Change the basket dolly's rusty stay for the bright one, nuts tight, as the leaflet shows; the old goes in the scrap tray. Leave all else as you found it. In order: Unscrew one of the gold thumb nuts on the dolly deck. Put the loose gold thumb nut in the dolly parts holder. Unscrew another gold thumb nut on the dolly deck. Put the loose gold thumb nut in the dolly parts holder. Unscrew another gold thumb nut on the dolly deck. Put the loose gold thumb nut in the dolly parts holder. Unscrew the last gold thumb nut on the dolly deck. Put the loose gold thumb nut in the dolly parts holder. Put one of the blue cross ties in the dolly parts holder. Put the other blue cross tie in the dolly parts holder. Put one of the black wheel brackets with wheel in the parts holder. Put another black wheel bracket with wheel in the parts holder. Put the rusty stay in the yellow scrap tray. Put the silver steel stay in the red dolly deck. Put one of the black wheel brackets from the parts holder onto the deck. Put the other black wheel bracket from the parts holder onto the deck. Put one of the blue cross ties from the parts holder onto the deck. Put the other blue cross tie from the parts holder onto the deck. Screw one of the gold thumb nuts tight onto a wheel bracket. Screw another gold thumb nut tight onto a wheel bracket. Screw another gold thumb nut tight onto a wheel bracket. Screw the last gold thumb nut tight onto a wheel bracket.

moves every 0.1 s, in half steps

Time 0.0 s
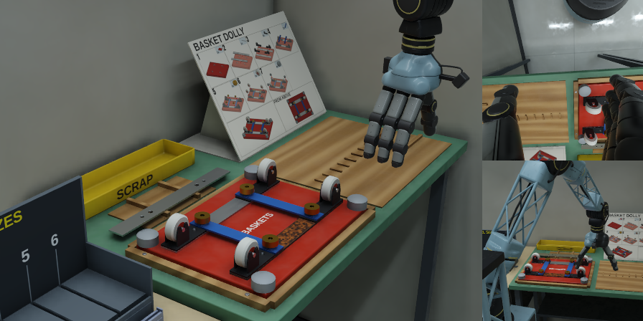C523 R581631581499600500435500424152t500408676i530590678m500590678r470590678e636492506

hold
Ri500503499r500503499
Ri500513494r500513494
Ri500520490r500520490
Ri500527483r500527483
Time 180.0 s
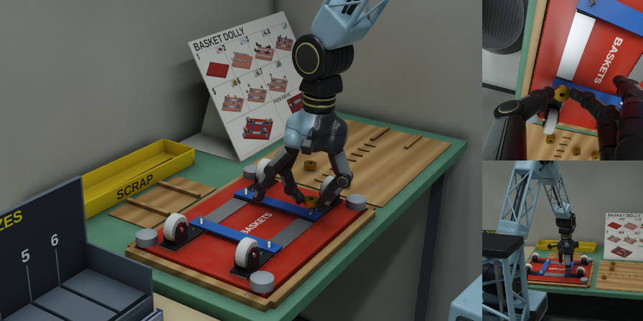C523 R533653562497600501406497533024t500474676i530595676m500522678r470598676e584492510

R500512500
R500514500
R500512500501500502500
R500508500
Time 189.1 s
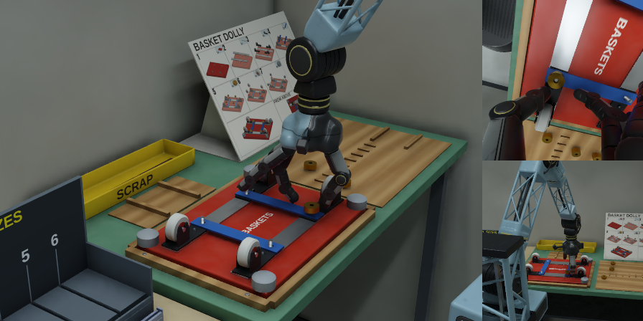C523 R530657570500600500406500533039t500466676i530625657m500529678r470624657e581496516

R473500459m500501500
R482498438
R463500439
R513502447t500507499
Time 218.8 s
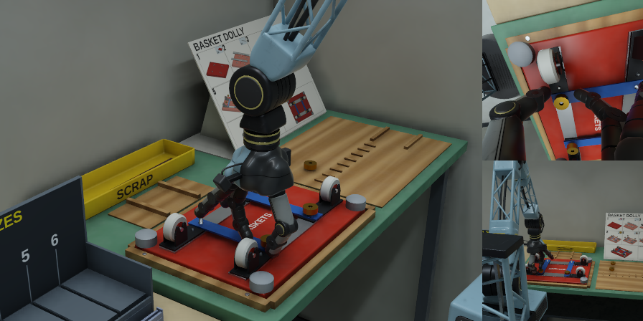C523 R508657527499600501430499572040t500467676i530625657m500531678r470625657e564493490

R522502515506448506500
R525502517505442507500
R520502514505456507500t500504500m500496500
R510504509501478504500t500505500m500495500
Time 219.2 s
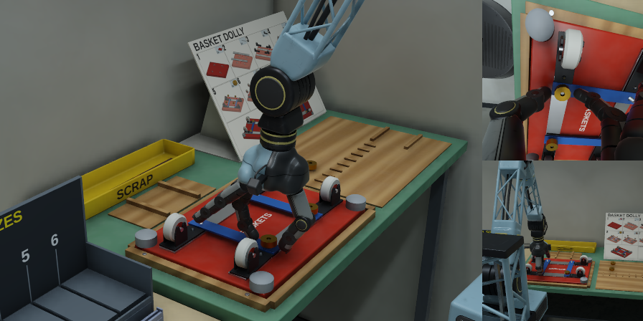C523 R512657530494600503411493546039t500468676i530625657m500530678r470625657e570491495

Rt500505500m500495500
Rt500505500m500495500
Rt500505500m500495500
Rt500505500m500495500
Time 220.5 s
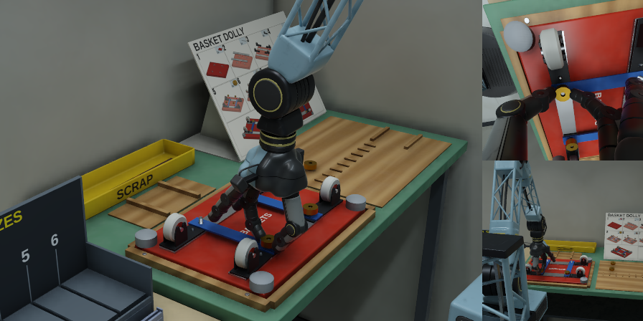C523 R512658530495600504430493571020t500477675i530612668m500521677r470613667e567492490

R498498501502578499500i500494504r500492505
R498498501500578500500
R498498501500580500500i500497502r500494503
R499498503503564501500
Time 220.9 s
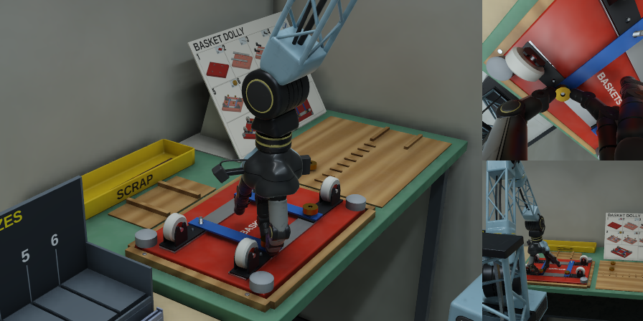C523 R512658530499600506485494599021t500477675i530605672m500521677r470603673e561493482

R501498502503534501500r500496502
R501498502r500495502
hold
hold
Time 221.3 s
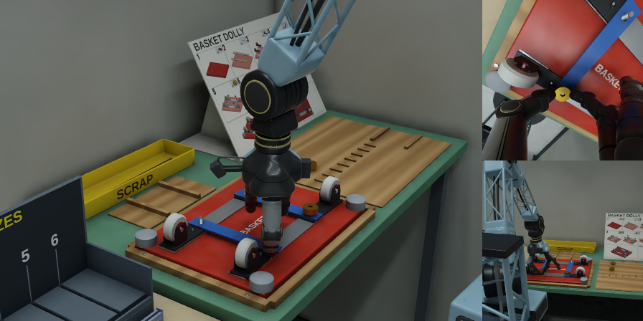C523 R512658530499600507499493600021t500477675i530604672m500521677r470598675e560493480

Rt500516494m500475490r500500501
R501496502t500499500m500499500r500503499
Rm500501500r500502499
R500496500
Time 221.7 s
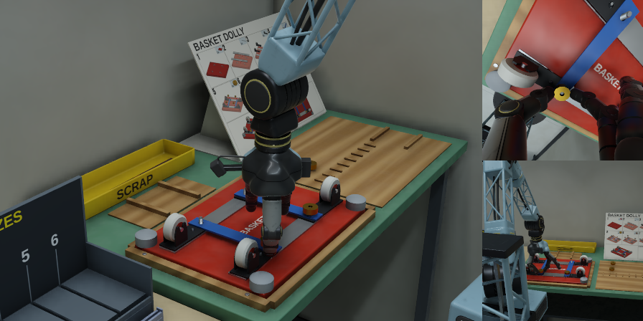C523 R512658530499600507499493600025t500474676i530604673m500522678r470598675e560493480

Rt500501499
R500494500t500500499m500501499
R501472502t500496500i500501499m500504500r500502499
R501446510t500493500i500510493m500508500r500514492
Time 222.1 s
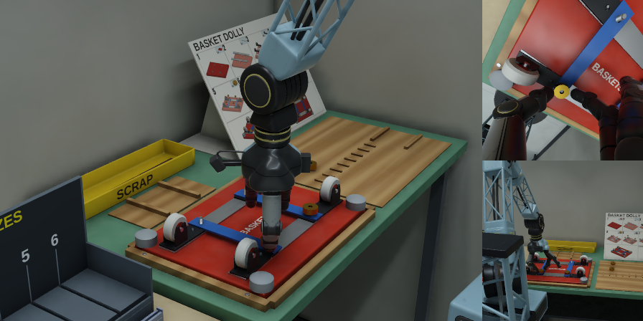C523 R512654531499600507500493600030t500472675i530605672m500525677r470600674e562492479

R504428537500508500500t500493500i500512492r500516490
R509428567499514498500t500496500i500513491m500504500r500516489
R512450600497518499500i500510492r500514490
R515476620497518499500r500510492
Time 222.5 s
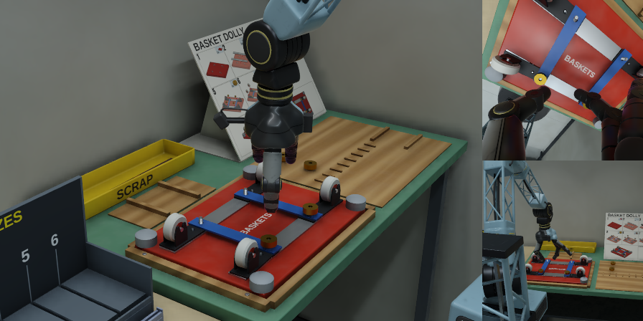C523 R514641546500600506509494599040t500467676i530618663m500531678r470620661e568489480

R515496633497520499500i500505496r500506495
R515502633500520500500i500505496
R517500632500518500500i500505496
R517500632500518500500i500503497r500501499e470538564
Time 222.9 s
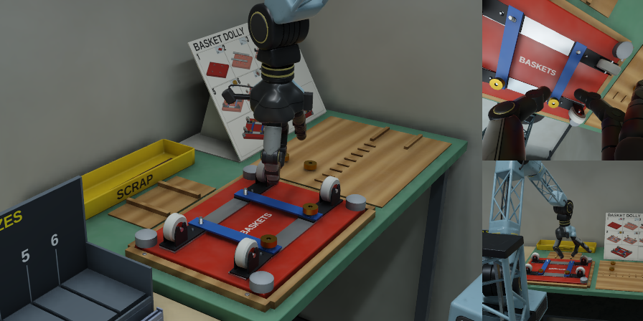C523 R517641573502600505523495597040t500467676i530623659m500531678r470624658e563495494

R515500633500518500500
R514500631501520502500
R517500632501520502500
R517500632501518502500
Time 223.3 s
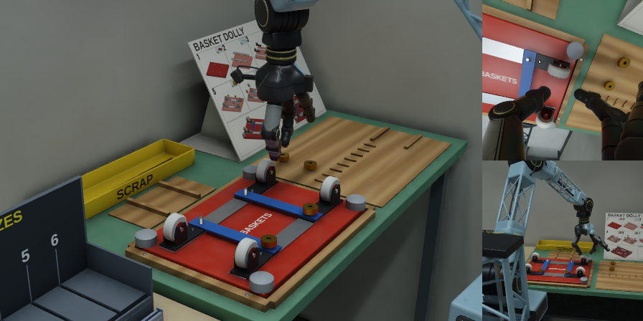C523 R520641597502600504534496594040t500467676i530625657m500531678r470624657e557504509

R514500631503518501500
R514502631503518501500
R516508630501520502500
R515520626501520502500
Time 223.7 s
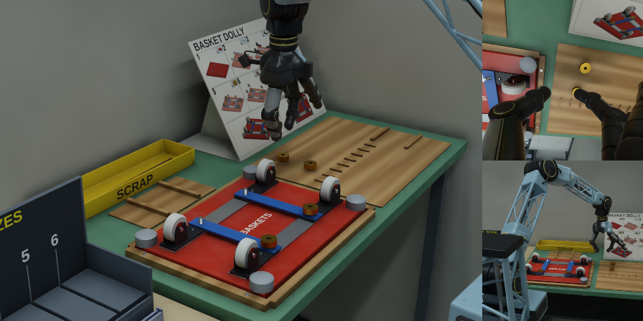C523 R523642627502600503548497587040t500467676i530625657m500531678r470624657e555517526

R514548605501518502500
R510572577500516500500
R505578543
R500564517503504501500
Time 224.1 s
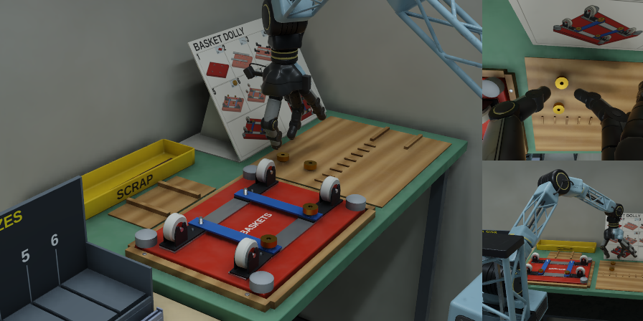C523 R525656642503600501556497583040t500467676i530625657m500531678r470624657e553534540

R499536503
hold
R499502498
hold
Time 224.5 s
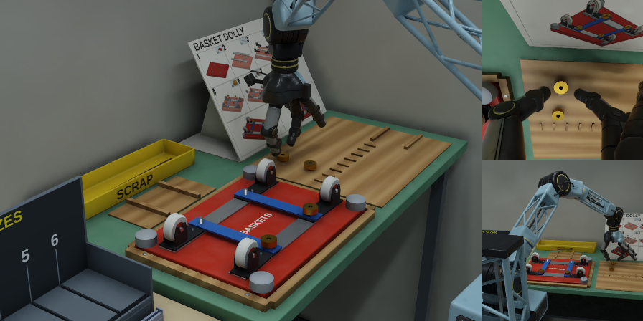C523 R525659642502600503556497583040t500467676i530625657m500531678r470624657e552536542

hold
hold
R500510500
R500518500
R498528501
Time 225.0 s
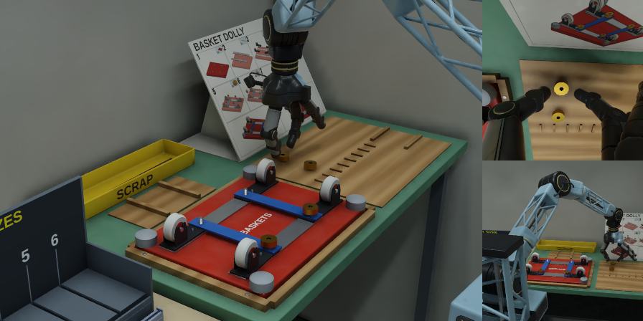C523 R524661642502600503556497583040t500467676i530625657m500531678r470624657e552536542

R499526498t500501500m500499500
R499520498t500504500m500496500
R500510500
Rt500504500m500496500
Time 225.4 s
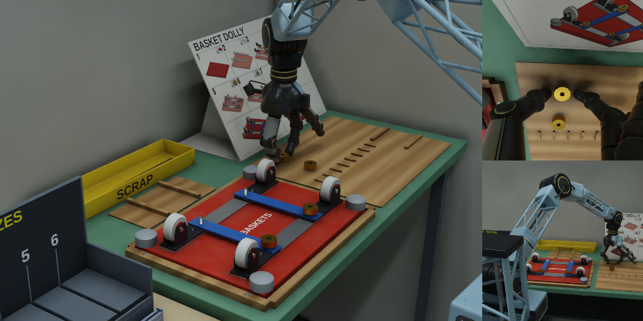C523 R524665641502600503556497583035t500469676i530625657m500528678r470624657e551538543

Rt500504500m500496500
Rt500504500m500496500
Rt500504500m500496500
Rt500504500m500496500
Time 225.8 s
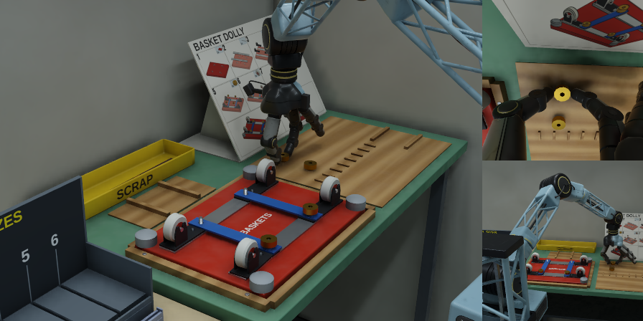C523 R524665641502600503556497583027t500473676i530625657m500523678r470624657e552538543

Rt500504500m500496500
Rt500499500m500501500
Rt500503499i500498502m500494498r500498502
R500496500t500508497i500493506m500487495r500493506
R500488500t500511497i500493506m500483494r500493506
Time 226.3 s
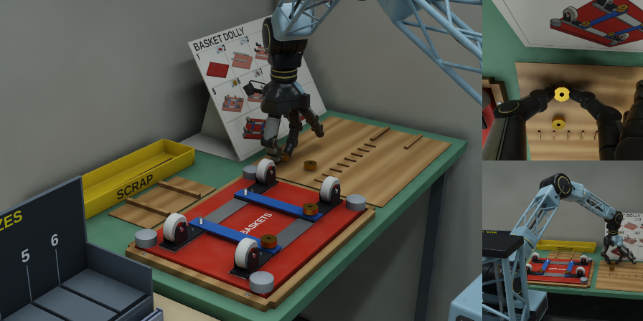C523 R524664642502600503556497583023t500474675i530621660m500521677r470621660e552538543

R500478500i500492506r500492506
R500472500t500511497i500492506r500492506
R500478500i500492506r500492506
Ri500492505r500492505
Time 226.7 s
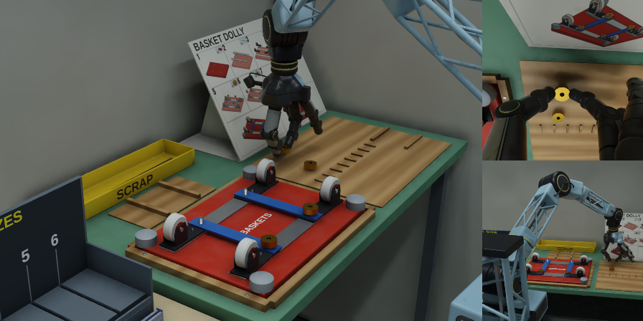C523 R524660642502600503556497583022t500475675i530611667m500521677r470611668e552536542

Ri500492505r500492505
Ri500492505r500492505
R499494498500498500500i500492505r500492505
R499466496500494500500i500493504r500492504
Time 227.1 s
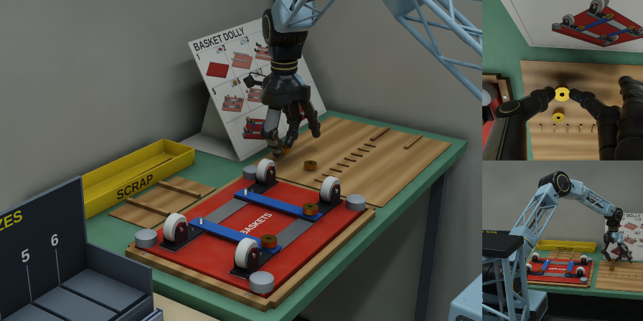C523 R524659641502600503556497583022t500475675i530602673m500521677r470601674e552536542

R495436487500484500500
R486416460500454500500
R474418426500422500500i500498501r500497501
R461442397500404500500
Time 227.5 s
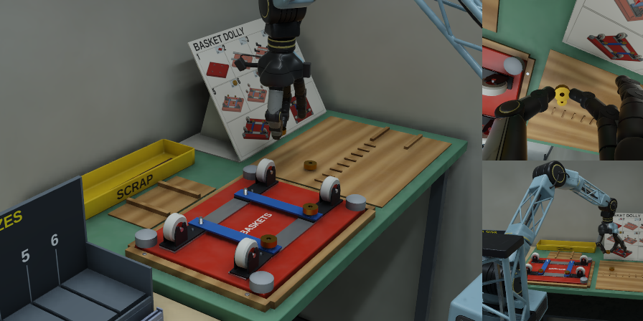C523 R520644631500600504519496598022t500475675i530598675m500521677r470596676e557523534

R453472379500400500500
R448494372497400499500e519440440
R448498370497400499500
R449498369497400499500
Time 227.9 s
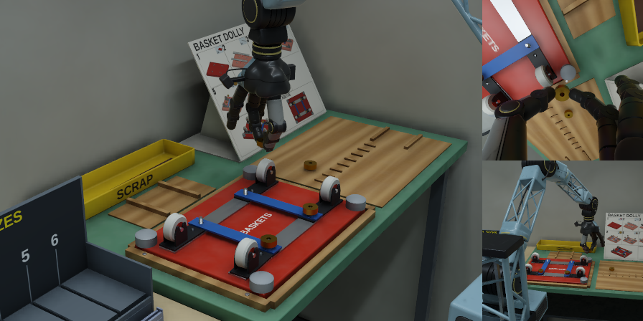C523 R510642605498600504450496586022t500475675i530598676m500521677r470595676e562509522

R453504372497400499500
R459524389497402499500
R467546414498408501500
R481556452498442501500
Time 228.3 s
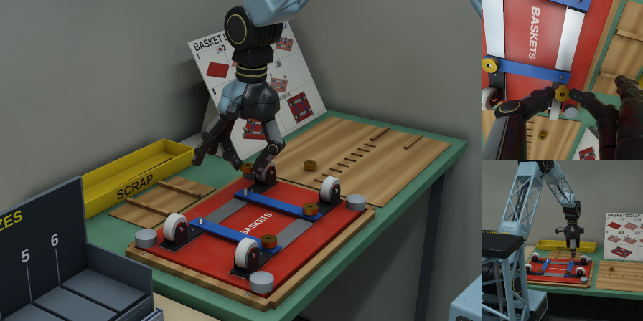C523 R502648583497600502407496536022t500475675i530598676m500521677r470595676e565504517

R493550481498478501500
R499530496
hold
R500500500
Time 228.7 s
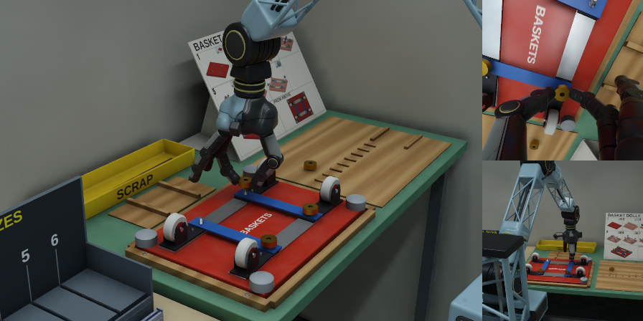C523 R502653582496600501405496532022t500475675i530598676m500521677r470595676e564506519

hold
hold
hold
R501500502
R501506502
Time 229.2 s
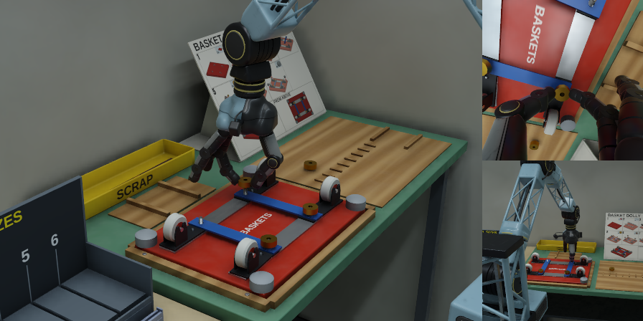C523 R502653583496600501406496533022t500475675i530598676m500521677r470595676e564506519

R501512502
R500514500
R500512500
R500506500
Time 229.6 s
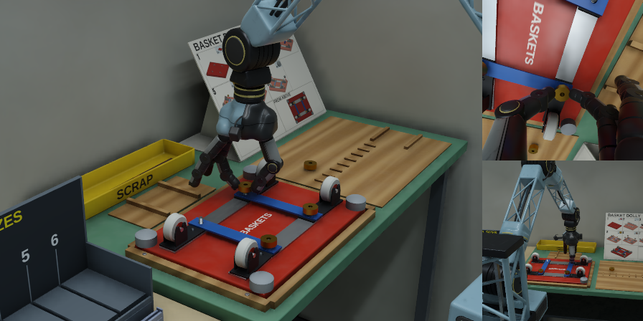C523 R502656582496600501406496533022t500475675i530598676m500521677r470595676e563508520

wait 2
R500502500t500508497i500499500m500488496
R500504500t500503499m500496499
Rt500499500i500501500m500501500
R500502500i500501500
R498500501t500499500m500501500
R499498496499500498500t500499500
R493498479499500496500t500497500m500503500
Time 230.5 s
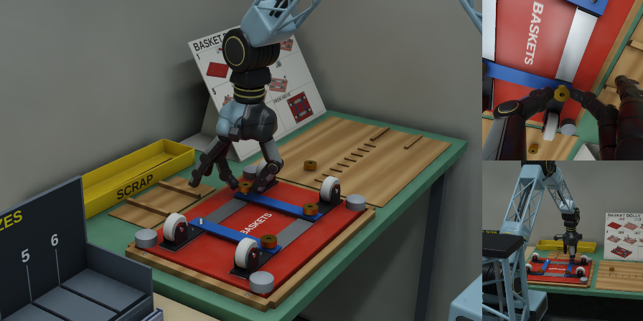C523 R502656582497600501406497533026t500473676i530598676m500523678r470595676e563508520

R492500460498500494500t500493500i500509495m500507500r500510495
R521502457t500494500i500515491m500507500r500519489
R551500469i500519487r500520488
R540498511i500517488r500518488
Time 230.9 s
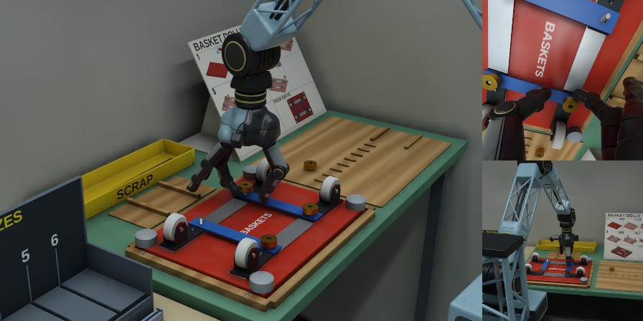C523 R505656575499600500406499533039t500467676i530611668m500530678r470611667e563505516

R508500548i500512491r500511492
R514502565499500498500i500507494m500499500r500507494
R533500565i500503497r500504496
R482500557i500502498m500492499
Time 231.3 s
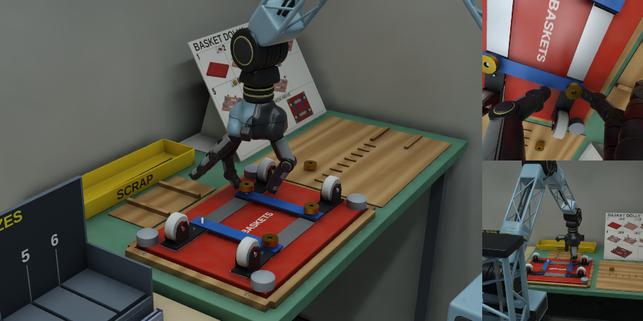C523 R509656585499600500405500532051t500467676i530621660m500541679r470623658e565507522

R410502547i500505496m500487498
R412502504m500494499r500501499
R471500459i500502498m500499500
R480496437t500503500
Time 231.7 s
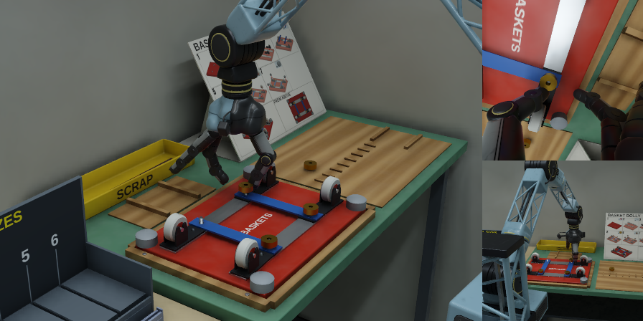C523 R499656588501600500405501532043t500463676i530625657m500530678r470624657e559512523

R462500435t500505499
R513502440t500510499m500501500
R585500453t500514498
R586496497t500506499
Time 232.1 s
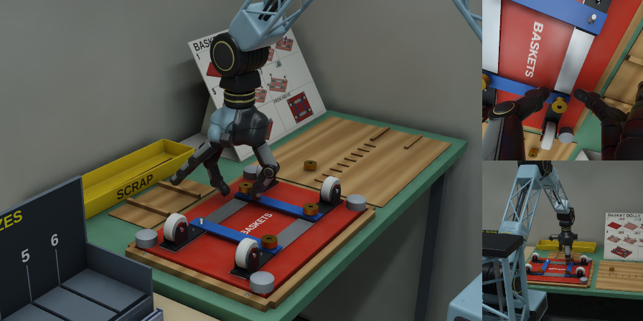C523 R502656575500600500405500532040t500467676i530624657m500531678r470624657e562506517

R532498544t500501500
R518504564t500498500
R534500560
R481498553m500492499
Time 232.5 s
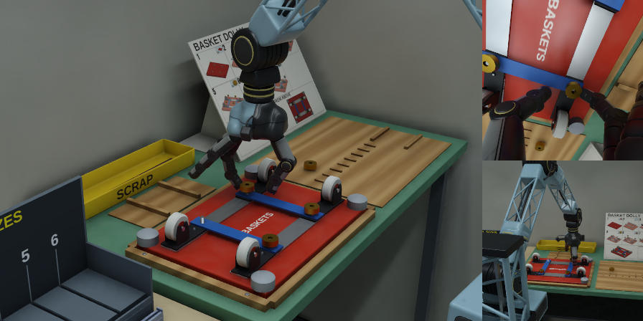C523 R509656585499600500405499532049t500468676i530624657m500540679r470624657e566507522

R408502545m500488498
R412504504m500495499
R470502458m500499500
R480496437t500502500m500501500e484484461
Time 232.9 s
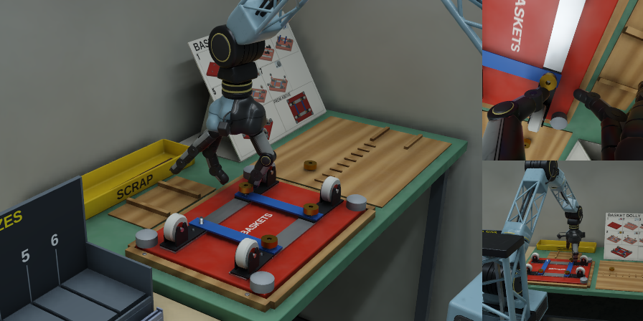C523 R498656589501600499405501532042t500465676i530624657m500530678r470624657e560512524

R461500433t500504500e478488461
R511502441t500509499e509470465
R586500455t500513498
R588496496t500506499
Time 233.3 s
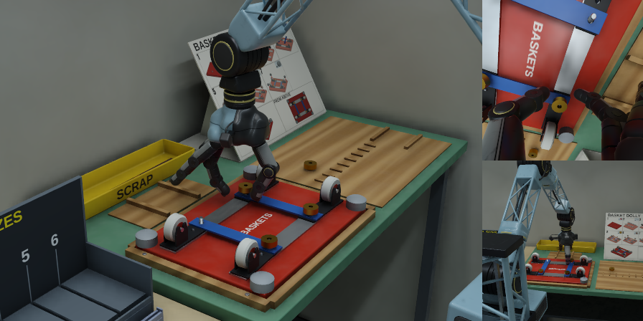C523 R502657576500600500405500532041t500466676i530624657m500531678r470624657e561506517

R531498540t500501500
R518502564t500499500
R533500563m500497500
R484500557m500492499
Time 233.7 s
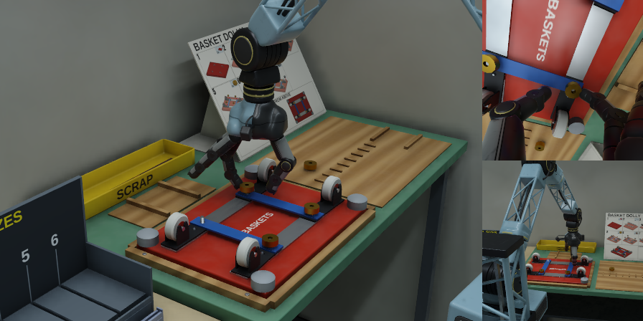C523 R509656585499600500405499532049t500468676i530624657m500540679r470624657e565507521

R410502547t500499500m500488498
R414502503m500495499
R470500458m500500501
R480496437t500502500m500501501
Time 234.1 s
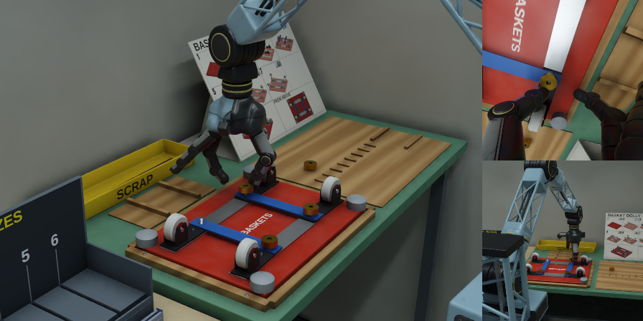C523 R499656588501600500405501532043t500463676i530624657m500530678r470624657e559512523

R460500436
R513502440t500510499
R585500453t500514498
R586496497t500506499
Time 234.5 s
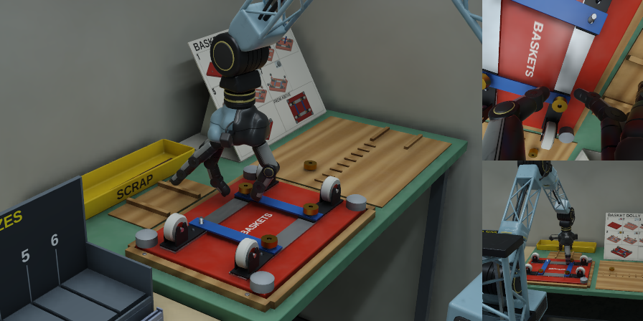C523 R502656576500600500405500532040t500467676i530624657m500531678r470624657e562506517

R532498542t500501500
R518504562t500499500m500499499
R534500560t500498500m500497499
R483500555
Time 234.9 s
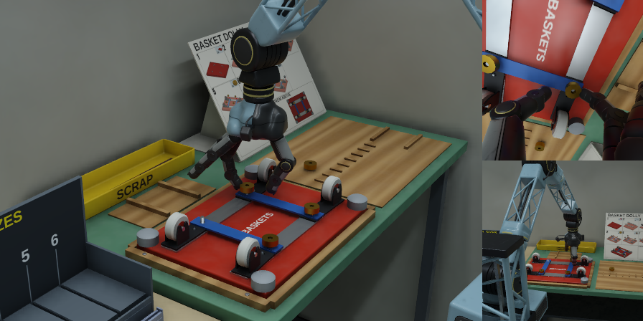C523 R509656585499600500405499532049t500468676i530624657m500540680r470624657e565507521

R411502548t500499500m500488498
R412504504m500495499
R468500458m500499500
R482496436m500501500
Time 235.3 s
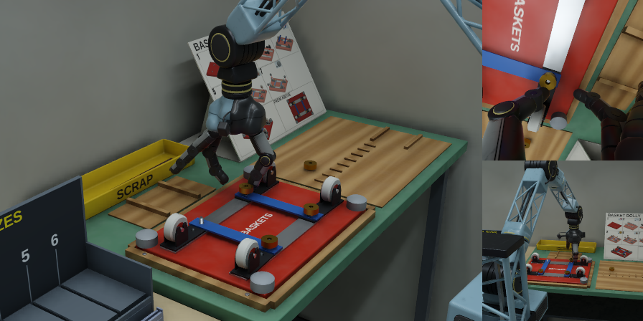C523 R499656588501600500405501532043t500463677i530624657m500530678r470624657e559512523

R458500434t500504499
R480502450t500510498
R528500467t500514498
R548498485
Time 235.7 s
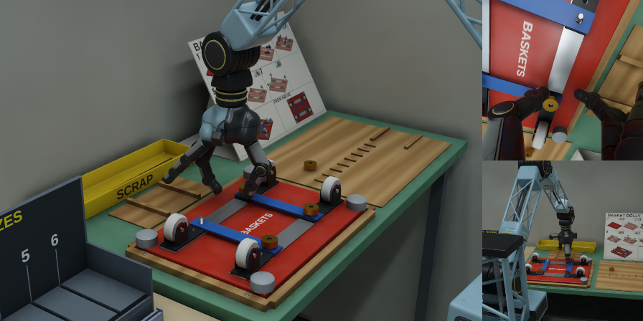C523 R497656577500600500405500532041t500466676i530624657m500531678r470624657e559509518

R524498496t500502500
R503502501t500499500
hold
hold
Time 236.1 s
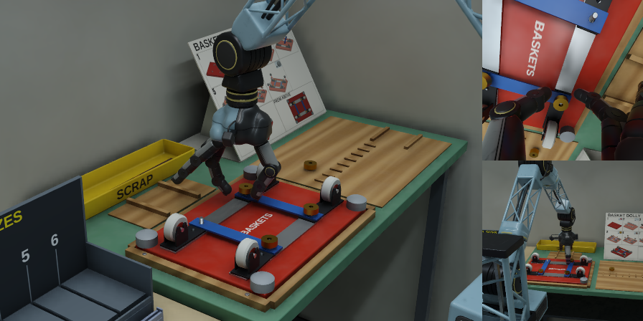C523 R500656577500600500405500532039t500468676i530624657m500531678r470624657e561507518

Rt500499500
R515500495
R545500484
R547500496
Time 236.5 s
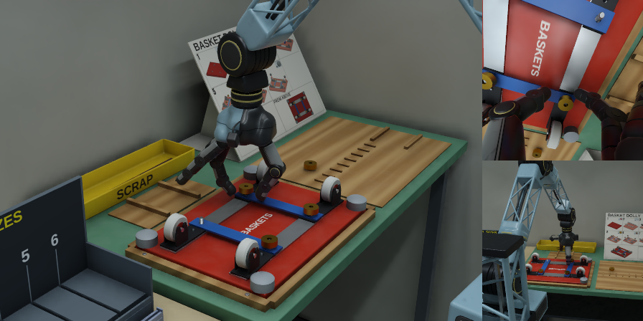C523 R502656576500600500405500532040t500467676i530624657m500531678r470624657e563506517

R520500531
R506502557
R531502563
R513500555m500495499
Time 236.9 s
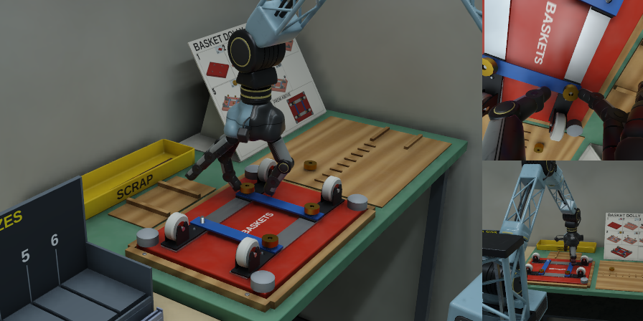C523 R506657582500600500405500532046t500467676i530624657m500537679r470624657e565507521

R442500552m500490499
R407502525m500492499
R447504476m500498500
R483496445t500501500m500501500
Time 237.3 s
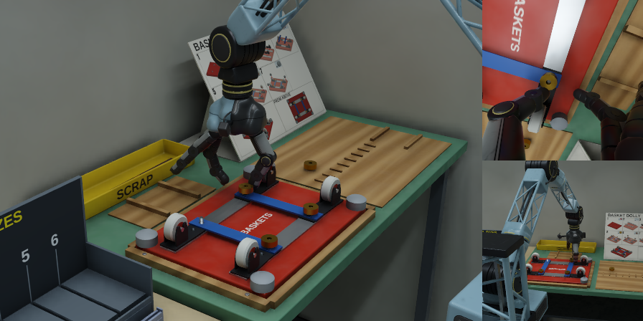C523 R498657589501600499405501532041t500464676i530624657m500529678r470624657e559513524

R465498436t500503500
R479502442t500506499
R551502446t500511498e525460463
R591498476
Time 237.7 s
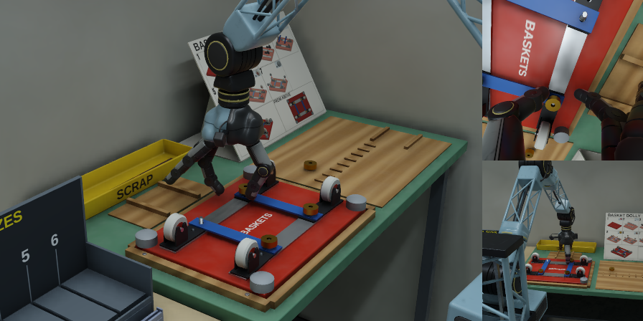C523 R496657578500600500405500532044t500464676i530624657m500531678r470624657e560508517

R555496523t500502500
R515502554
R532504561
R515498554t500499500m500495499
